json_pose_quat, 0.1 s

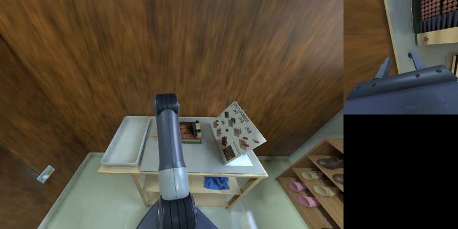R 558 -478 960, 21 -50 -84, -67 55 -49, 56. Base. Camera 0 89 1566, 54 -58 -61, -73 -68 0
{"arm": {"position": [0.558, -0.478, 0.960], "rotation": [0.003, 0.379, -0.882, 0.281], "gripper": 0.056}, "base": [0.000, 0.000, 0.000]}

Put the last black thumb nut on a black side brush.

{"arm": {"position": [0.574, -0.468, 0.956], "rotation": [0.054, 0.510, -0.812, 0.280]}}
